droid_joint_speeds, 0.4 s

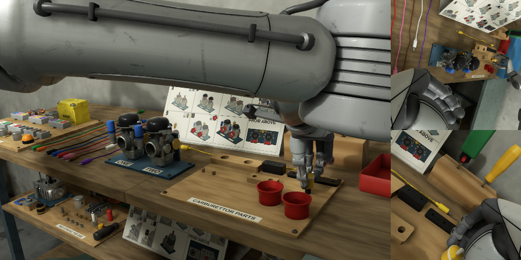R joints 44 70 -52 93 -124 50 -140, 650 -364 863, 0 0 -100, 100 0 0, 24, tips 15 30 134, 25 70 136, 7 72 135, -11 43 72. L joints 52 64 -42 52 -38 113 -129, 576 360 1159, -58 -80 18, -27 39 88, 22, tips 15 -31 134, 25 -69 136, 6 -70 135, -11 -70 131. Torso joints 730. Base. Camera -33 -636 1204, 74 60 -30, 61 -79 -8

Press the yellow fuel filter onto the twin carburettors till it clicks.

[0.00, 0.00, 0.00, 0.00, 0.00, 0.00, 0.00, 0.84, -0.001, -0.003, 0.000, 0.000, -0.003, 0.001, 0.000, -0.011, 0.000, 0.000, 0.000, 0.000, 0.00, 0.00, 0.00, 0.00, 0.00, 0.00, 0.00, 0.79, 0.000, 0.000, 0.000, 0.000, 0.000, 0.000, 0.000, 0.000, 0.000, 0.000, 0.000, 0.000, 0.000, 0.000, 0.000, 0.000]
